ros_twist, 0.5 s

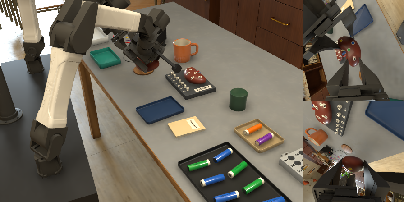R 466 12 129, 6 68 -73, -85 -35 -40, 61. L 428 84 159, 47 -40 -79, -81 17 -57, 31. Camera 133 -1031 720, 25 79 -56, 94 -33 -5

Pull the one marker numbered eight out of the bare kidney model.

right_twist: {linear: {x: 0.000, y: 0.000, z: 0.000}, angular: {x: 0.00, y: 0.00, z: 0.00}}
right_gripper: {position: 0.056}
left_twist: {linear: {x: 0.007, y: -0.004, z: -0.009}, angular: {x: 0.00, y: 0.00, z: 0.01}}
left_gripper: {position: 0.031}
